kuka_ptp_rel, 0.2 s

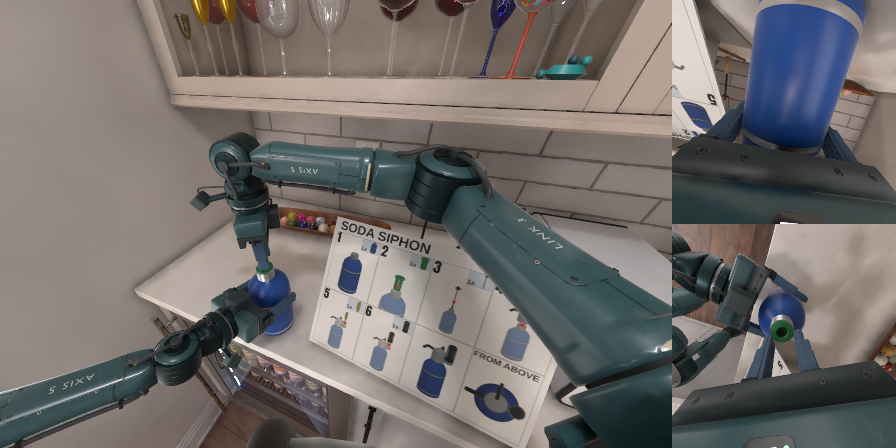R joints 98 3 -89 72 -84 94 -20, 483 43 213, 1 -1 -100, 100 -1 1, 28. L joints 57 49 -92 114 -34 -24 98, 490 38 106, 69 -69 -21, 71 70 1, 90. Torso joints 496. Base. Camera 115 -21 528, 81 -19 -56, -23 -97 0

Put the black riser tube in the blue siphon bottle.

R: PTP_REL {A1 2.12, A2 -0.96, A3 -1.46, A4 -3.63, A5 -0.74, A6 3.36, A7 -2.06}
L: GRIP(75.0)
